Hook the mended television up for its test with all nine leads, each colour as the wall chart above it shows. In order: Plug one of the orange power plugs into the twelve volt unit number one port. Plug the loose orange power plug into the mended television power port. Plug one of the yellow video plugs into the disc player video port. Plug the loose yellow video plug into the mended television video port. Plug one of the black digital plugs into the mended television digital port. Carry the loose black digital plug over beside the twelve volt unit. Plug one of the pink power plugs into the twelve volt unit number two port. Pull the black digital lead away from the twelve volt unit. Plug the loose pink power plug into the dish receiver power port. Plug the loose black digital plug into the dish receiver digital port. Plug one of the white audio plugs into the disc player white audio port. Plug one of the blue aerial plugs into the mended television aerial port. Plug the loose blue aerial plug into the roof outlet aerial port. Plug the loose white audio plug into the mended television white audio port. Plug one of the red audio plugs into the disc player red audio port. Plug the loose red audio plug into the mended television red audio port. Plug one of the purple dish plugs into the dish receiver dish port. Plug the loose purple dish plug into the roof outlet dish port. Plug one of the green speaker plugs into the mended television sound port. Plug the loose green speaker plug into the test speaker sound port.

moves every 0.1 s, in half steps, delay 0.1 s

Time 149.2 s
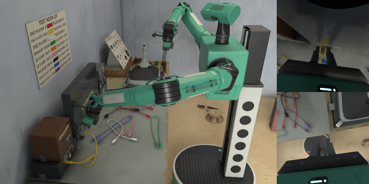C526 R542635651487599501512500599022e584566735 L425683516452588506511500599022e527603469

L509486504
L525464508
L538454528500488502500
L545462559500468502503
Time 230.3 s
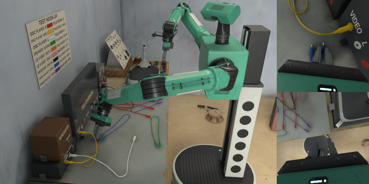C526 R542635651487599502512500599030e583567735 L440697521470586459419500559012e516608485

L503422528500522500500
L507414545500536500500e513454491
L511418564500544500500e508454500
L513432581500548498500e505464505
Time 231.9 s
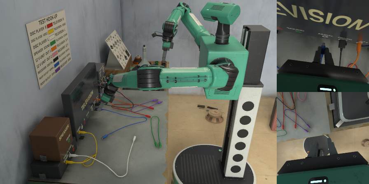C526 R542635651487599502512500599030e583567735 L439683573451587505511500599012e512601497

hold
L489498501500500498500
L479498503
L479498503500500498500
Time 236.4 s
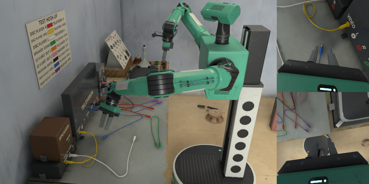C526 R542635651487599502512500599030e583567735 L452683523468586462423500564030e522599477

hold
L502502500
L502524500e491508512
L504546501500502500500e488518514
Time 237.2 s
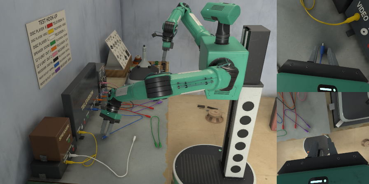C526 R542635651487599502512500599030e583568735 L452694523468586462424500565030e520604479

L502508500
hold
hold
L502500500500500500470
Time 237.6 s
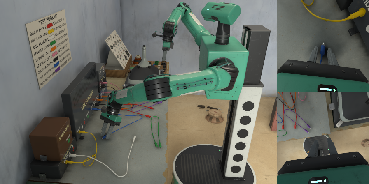C526 R542635651487599502512500599030e583568735 L452697523467586462424500565030e519605479

hold
hold
hold
L502502499
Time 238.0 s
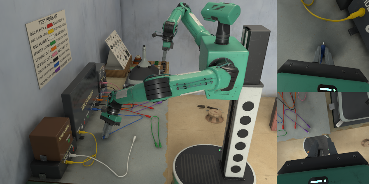C526 R542635651487599502512500599030e583568735 L452697523467586462424500565012e519605479

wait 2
L501472502500502500500
L502442509500506500500
L501414523500510500500e509454498
L502400535500516500500e507446506
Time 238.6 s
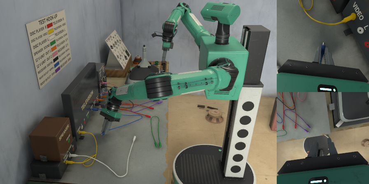C526 R542635651487599502512500599030e583568735 L452689525466586463426500567012e521603478

L503396548498520500500
L503402556500520498500
L503408565500520498500
L503414571500522500500e494458532
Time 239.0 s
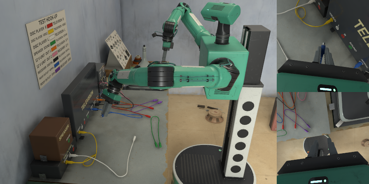C526 R542635651487599502512500599030e583568735 L452667536462587468437500577012e522592479

L504420577500522500500e492458539
L504424583500522500500e489464545
L505430590500522500500e486472550
L504436594500522500500e484474556
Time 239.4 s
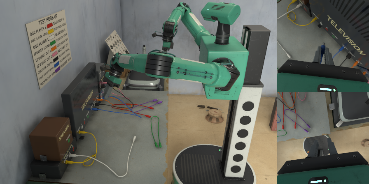C526 R542635651487599502512500599030e583567735 L453650554457587475451501587012e521583487

L503444597500522500500e485476562
L504450600500522500500e483480568
L503460604502522500500e482486572
L503466606502522500500e483490576
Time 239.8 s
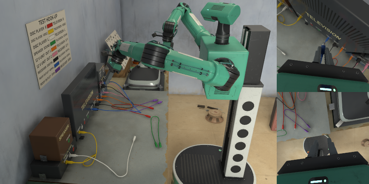C526 R542635651487599502512500599030e583568735 L453638576454587482466501594012e517577500

L502474610500522500500e482498580
L499484611500522500500e483504584
L497498611502522500500e485508585
L496510608502522500500
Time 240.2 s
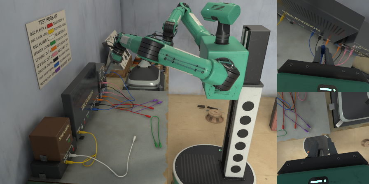C526 R542635651487599502512500599030e583567735 L452634601452587490482501598012e514576518

L493522605501522502500
L488540598500522502500
L484556589500524500500e488550575
L484566574502522500500e490550564
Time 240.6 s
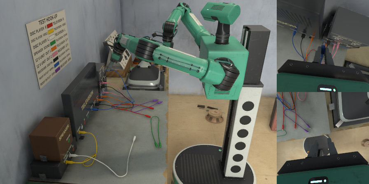C526 R542635651487599502512500599030e583567735 L450641624451587498499501600012e511582537

L484562550502516500500e493546544
L487548526502512500500
L494526509
hold
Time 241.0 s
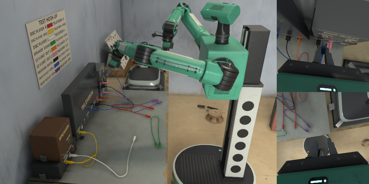C526 R542635651487599502512500599030e583567735 L446654634451587505510500599012e509591547

hold
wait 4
L503498497
hold
L501498496
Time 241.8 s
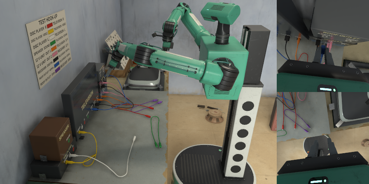C526 R542635651487599501512500599030e583567735 L446654634451587505510500599012e509592547

hold
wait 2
L490494500500502500500
L479492501
L481496502
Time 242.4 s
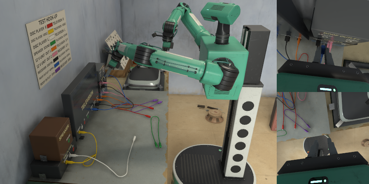C526 R542635651487599502512500599030e583567735 L445654634451587505510500599012e509592547

L488498499501500502500
L490496498
L490496498
L490498500
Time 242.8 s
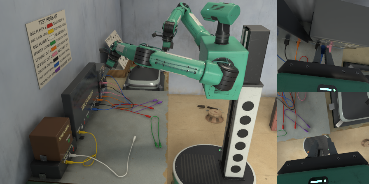C526 R542635651487599501512500599030e583567735 L441653634451587505511500599012e509594548

L488498499
hold
hold
hold
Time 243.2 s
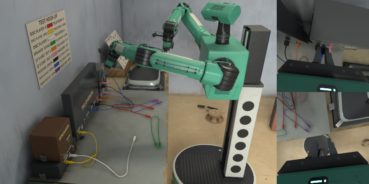C526 R542635651487599502512500599030e583567735 L440653634452587505511500599012e509595549

hold
L488498499
L482498500
L477498501
L475498500
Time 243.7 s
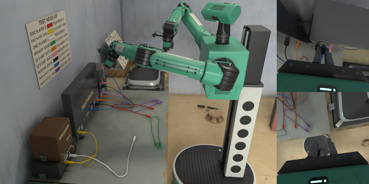C526 R542635651486599502512500599030e583568735 L440653634452588505511500599012e509595550

L482498500
hold
L488498499
L494498499
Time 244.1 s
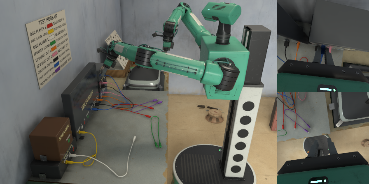C526 R542635651486599502512500599030e583568735 L439653635453588505511501599012e509596551

L500498498
L505498497
hold
L505498497
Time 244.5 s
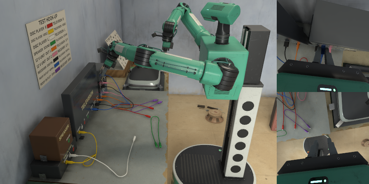C526 R542635651487599501512500599030e583568735 L439653635451587505511500599012e509595550

hold
hold
L505498497498500500512
hold
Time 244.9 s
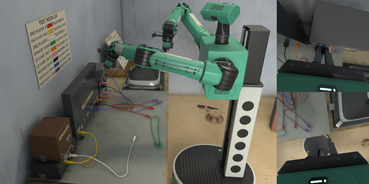C526 R542635651487599501512500599030e583567735 L439653635451587506511500599012e508595549

hold
hold
L505496497e501498502
L516480492e502484490
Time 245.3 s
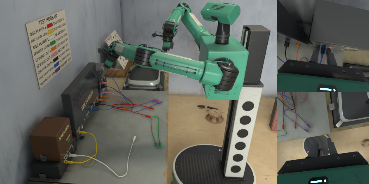C526 R542635651487599502512500599030e583567735 L439653634451587505511501599024e509595550

L530466479502502500500e501470469
L542472448502516500500
L547490419500528500500
L546504406500534498500
